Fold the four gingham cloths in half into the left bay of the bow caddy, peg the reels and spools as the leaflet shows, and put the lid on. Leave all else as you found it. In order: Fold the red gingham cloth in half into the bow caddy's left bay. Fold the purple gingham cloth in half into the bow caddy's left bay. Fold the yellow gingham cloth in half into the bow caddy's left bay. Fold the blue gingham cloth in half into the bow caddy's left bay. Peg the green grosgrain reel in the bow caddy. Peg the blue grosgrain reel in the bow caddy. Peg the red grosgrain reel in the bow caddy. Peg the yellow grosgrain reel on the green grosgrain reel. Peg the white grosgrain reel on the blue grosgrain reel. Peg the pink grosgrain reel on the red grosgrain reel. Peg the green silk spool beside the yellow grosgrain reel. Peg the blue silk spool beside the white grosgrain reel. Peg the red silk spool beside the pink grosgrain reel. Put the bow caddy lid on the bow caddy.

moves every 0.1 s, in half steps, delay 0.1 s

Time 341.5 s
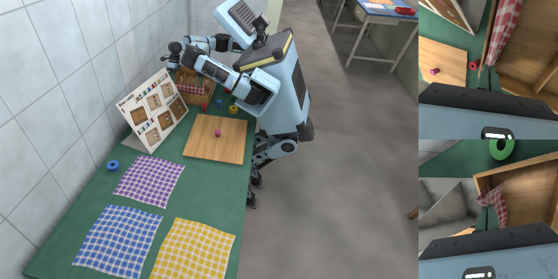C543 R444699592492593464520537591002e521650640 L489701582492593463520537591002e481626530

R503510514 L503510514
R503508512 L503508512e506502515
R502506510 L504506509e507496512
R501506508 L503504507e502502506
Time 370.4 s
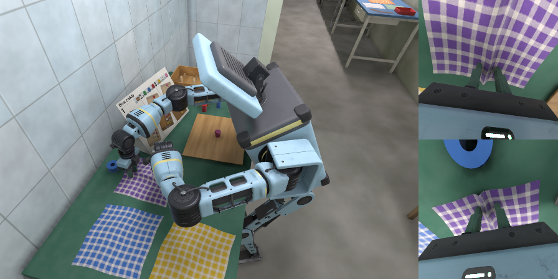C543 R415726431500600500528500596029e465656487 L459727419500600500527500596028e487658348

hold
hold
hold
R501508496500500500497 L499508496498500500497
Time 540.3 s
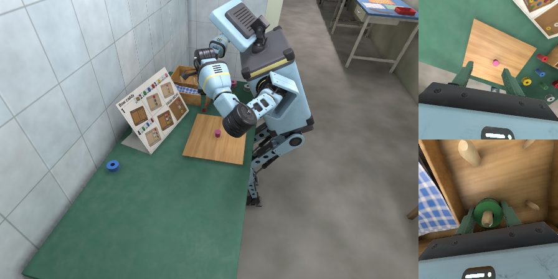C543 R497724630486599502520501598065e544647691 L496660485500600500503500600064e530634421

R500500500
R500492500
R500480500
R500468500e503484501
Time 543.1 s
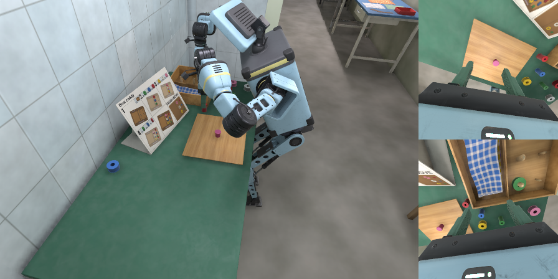C543 R488670596499600500517500598080e521617666 L496660485500600500503500600064e530634421

hold
B500501500
B501504501
B502507501
B502509502
B503511503
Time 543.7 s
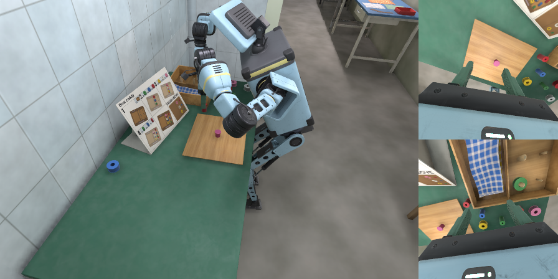C543 R487670594499600500517500599080e520617663 L496660483500600500503500600064e530634418

B504514503
B504517503
B505519504
B505521505
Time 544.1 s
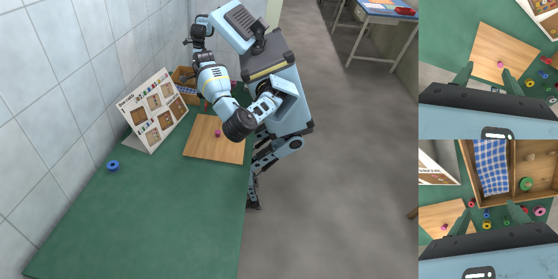C543 R485670587500600500516500599080e517617655 L495660475500600500502500600064e529634410

B506523506
B506525506
B507528506
B507529506
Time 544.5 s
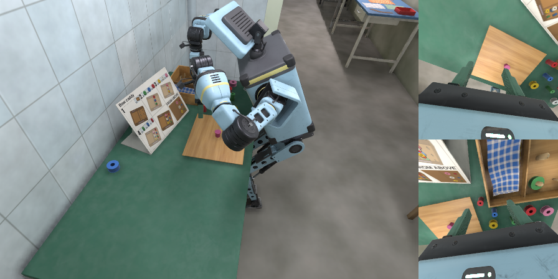C543 R481670574500600500514500599080e512617643 L493660463500600500500500600064e529634398

B508531507
B508533507
B508534508
B509535508
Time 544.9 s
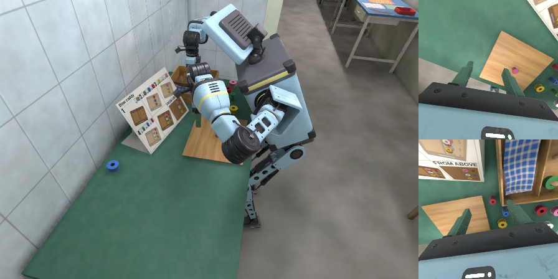C543 R477670558500600500512500599080e506617627 L491660447500600500498500600064e528634383

B509536508
B509537508
B509538509
B510539509
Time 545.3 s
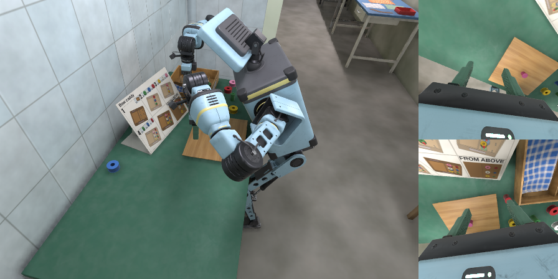C543 R472670539500600500510500600080e500617609 L490660428500600500496500600064e528634365

B510539509
B509540509
B509540509
B510540509
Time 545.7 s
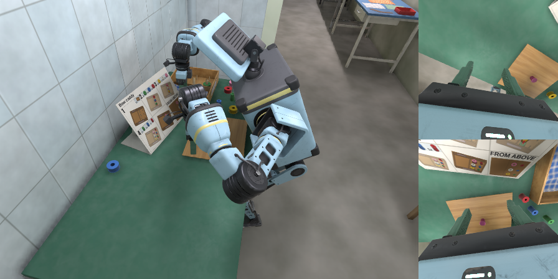C543 R468670518500600500507500600080e494617588 L488660408500600500493500600064e529634346

B510539509
B510539508
B509538508
B509537509
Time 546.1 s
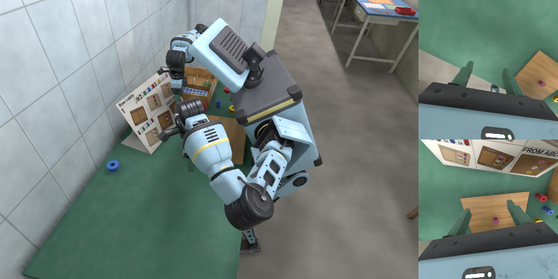C543 R464670498500600500504500600080e488617569 L487660388500600500490500600064e529634327

B509537509
B509536508
B508534507
B508533507
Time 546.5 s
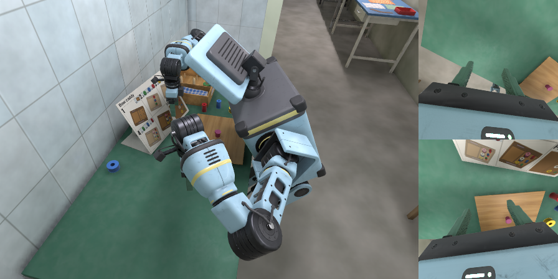C543 R461670478500600500502500600080e483617550 L487660369500600500488500599064e531634310

B508531507
B508530507
B507528506
B506526506
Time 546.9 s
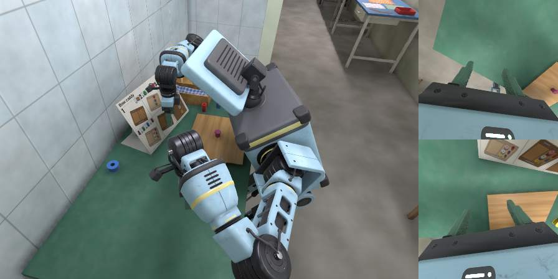C543 R459670462500600500500500600080e480617535 L487660353500600500485500599064e532634295

B506523506
B505521505
B505519504
B504517504
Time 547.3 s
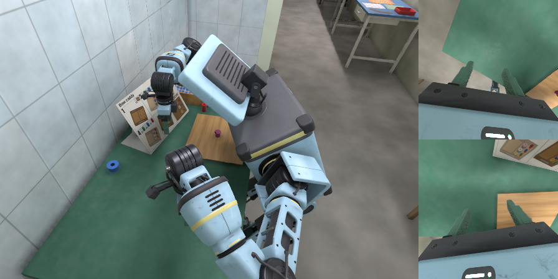C543 R458670450500600500498500600080e477617524 L488660342500600500484500599064e533634285

B504515503
B503513503
B502510502
B502507502
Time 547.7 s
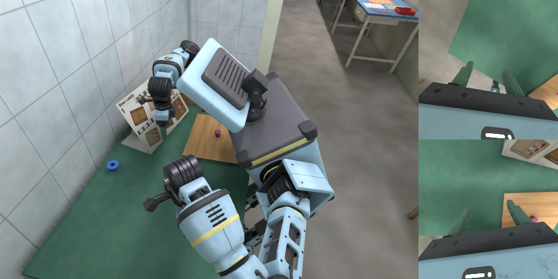C543 R457670442500600500497500600080e476617517 L488660334500600500483500599064e534634279

B501504501
hold
hold
R485504500
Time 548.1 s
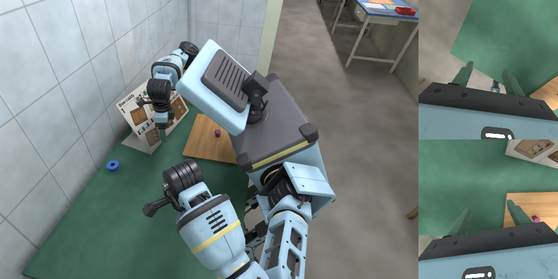C543 R457670440500600500497500600080e476617516 L488660333500600500483500598064e534634278

R466510496500502502500
R447516493501502504500
R432518493499502504500
R424520493499504504500
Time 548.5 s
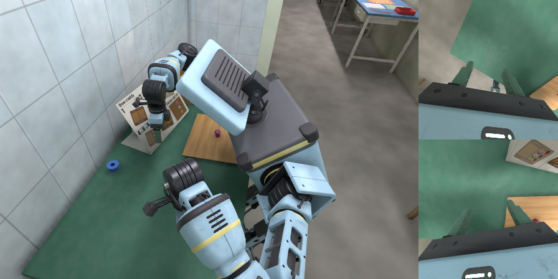C543 R448672440498600500498500600080e473620512 L488660333500600500483500598064e534634278

R418520492500504506500e482510471
R417522490500502506500e481510468
R415522491500504506500e480512464
R416522493500504506500
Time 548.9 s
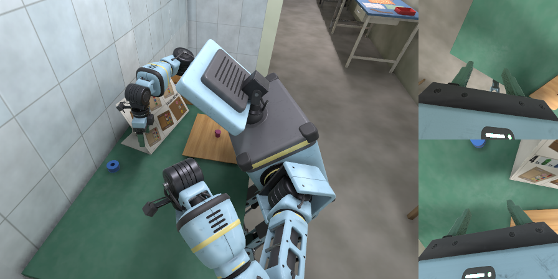C543 R430677438495600500500500600080e468623505 L488659333500600500483500598064e534634278

R416522493501504506500
R415522491500504508500
R418524492500502508500
R422530495500502506500e482522453
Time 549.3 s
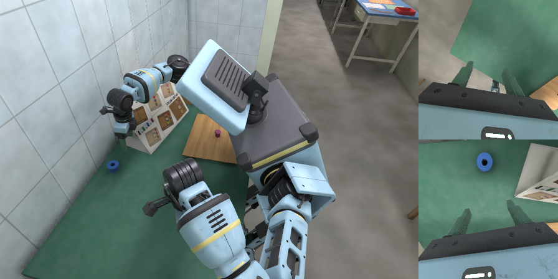C543 R412681436491600500503500600080e464628496 L488660333500600500483500598064e534634278

R431538497500504506500e485522456
R445542502
R456548507
R465548509
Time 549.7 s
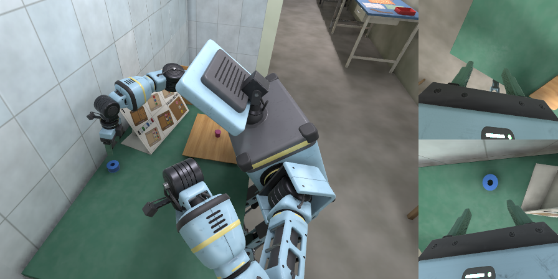C543 R398690436488599500505500600080e461634488 L488660333500600500483500598064e534634278

R471550507501500504500
R475550508
R477544508
R481536507
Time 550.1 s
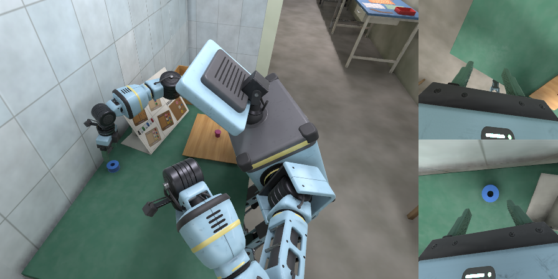C543 R392701438487599501505500600080e459641485 L488660333500600500483500598064e534634278

R486526503
R492514502
hold
hold
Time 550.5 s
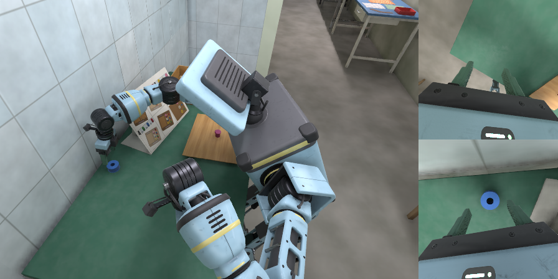C543 R389705438487599501505500600080e459644483 L488660333500600500483500598064e534634278

hold
R500508502
R499518502
R499528502
R499532502e500512498
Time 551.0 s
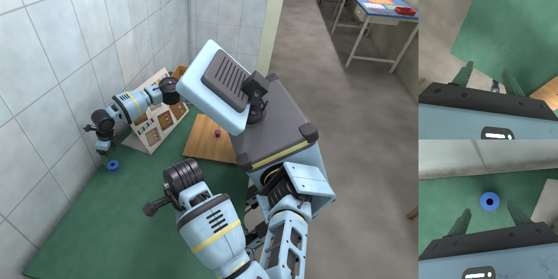C543 R389708439487599501505500600080e459646483 L488660333500600500483500598064e534634278

R499536502e502512500
R499540504e500518498
R499538502
R498530500
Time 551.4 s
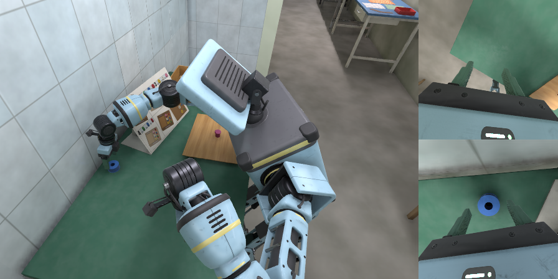C543 R389716440487599501505500600080e459649482 L488660333500600500483500598064e534634278

R500526500
R500524500
R500524500
R500522500
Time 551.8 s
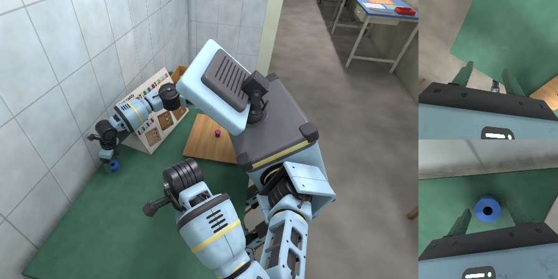C543 R389722440487599501505500600080e459653482 L488660333500600500483500598064e534634278

R500518500
R500512500
R500506500
hold
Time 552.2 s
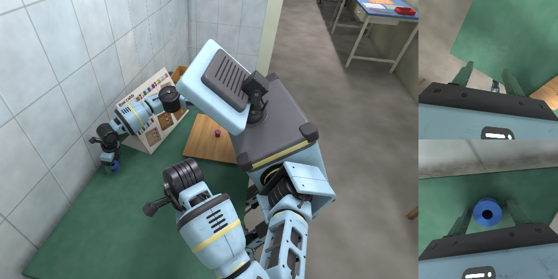C543 R389725439487599501505500600080e459654481 L488660333500600500483500598064e534634278

hold
R500500502500500500495
hold
R500500500500500500495
